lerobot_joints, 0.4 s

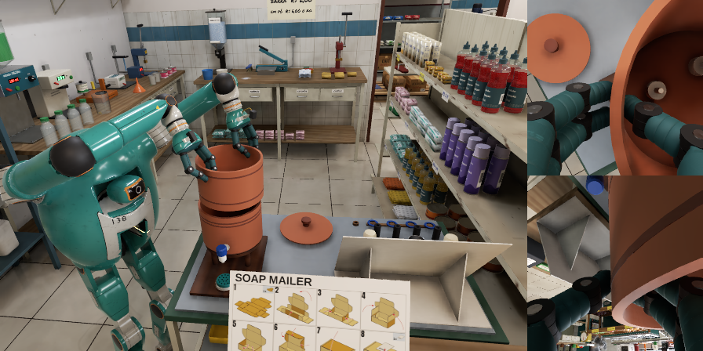R joints 124 24 -67 94 80 -100 5, 431 108 1189, 59 0 -81, 0 100 -1, 1, tips 0 -8 144, 12 10 146, -12 12 146. L joints 119 95 -79 116 -76 87 -43, 429 311 1188, 38 -1 -93, -1 -100 0, 1, tips 0 11 145, 12 -8 146, -12 -7 146. Torso joints 478. Base. Camera 1123 -500 1666, -55 69 -47, 80 60 -4
{"right_j1.pos": 123.9, "right_j2.pos": 23.9, "right_j3.pos": -67.0, "right_j4.pos": 94.3, "right_j5.pos": 79.6, "right_j6.pos": -100.1, "right_j7.pos": 5.3, "right_grip.pos": 1, "right_thumb_x.pos": 0.0, "right_thumb_y.pos": -7.5, "right_thumb_z.pos": 144.4, "right_index_x.pos": 11.5, "right_index_y.pos": 10.4, "right_index_z.pos": 146.0, "right_middle_x.pos": -11.5, "right_middle_y.pos": 11.7, "right_middle_z.pos": 146.3, "left_j1.pos": 119.2, "left_j2.pos": 95.2, "left_j3.pos": -79.2, "left_j4.pos": 116.3, "left_j5.pos": -75.9, "left_j6.pos": 87.5, "left_j7.pos": -42.6, "left_grip.pos": 1, "left_thumb_x.pos": 0.0, "left_thumb_y.pos": 10.9, "left_thumb_z.pos": 144.6, "left_index_x.pos": 11.5, "left_index_y.pos": -8.2, "left_index_z.pos": 145.9, "left_middle_x.pos": -11.5, "left_middle_y.pos": -6.8, "left_middle_z.pos": 145.6, "t1.pos": 478.3, "forward.pos": 0.0, "left.pos": 0.0, "turn_left.pos": 0.0}

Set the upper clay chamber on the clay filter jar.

{"right_j1.pos": 124.8, "right_j2.pos": 24.0, "right_j3.pos": -67.5, "right_j4.pos": 96.2, "right_j5.pos": 81.5, "right_j6.pos": -100.2, "right_j7.pos": 8.0, "right_grip.pos": 0, "right_thumb_x.pos": 0.0, "right_thumb_y.pos": 18.5, "right_thumb_z.pos": 128.5, "right_index_x.pos": 11.5, "right_index_y.pos": -12.6, "right_index_z.pos": 134.0, "right_middle_x.pos": -11.5, "right_middle_y.pos": -11.2, "right_middle_z.pos": 135.2, "left_j1.pos": 119.4, "left_j2.pos": 96.8, "left_j3.pos": -78.9, "left_j4.pos": 118.6, "left_j5.pos": -74.8, "left_j6.pos": 87.9, "left_j7.pos": -42.0, "left_grip.pos": 0, "left_thumb_x.pos": 0.0, "left_thumb_y.pos": -15.5, "left_thumb_z.pos": 128.9, "left_index_x.pos": 11.5, "left_index_y.pos": 13.6, "left_index_z.pos": 134.4, "left_middle_x.pos": -11.5, "left_middle_y.pos": 14.2, "left_middle_z.pos": 133.9, "t1.pos": 479.8, "forward.pos": 0.0, "left.pos": 0.2, "turn_left.pos": 0.0}
